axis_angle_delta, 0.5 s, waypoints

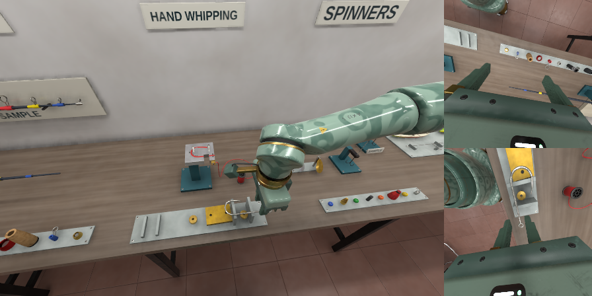R 365 -143 110, -1 0 -100, 100 0 -1, 28. L 374 431 283, 0 0 -100, 0 100 0, 110. Base. Head -8 45. Camera 176 -11 525, 70 -10 -71, -14 -99 0

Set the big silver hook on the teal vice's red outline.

right position: 0.1 -0.1 -3.8; rotation: -0.01 0.00 -1.00 0.5; gripper: 2.2
left position: 0.0 0.0 0.0
base: 0.0 0.0 0.0
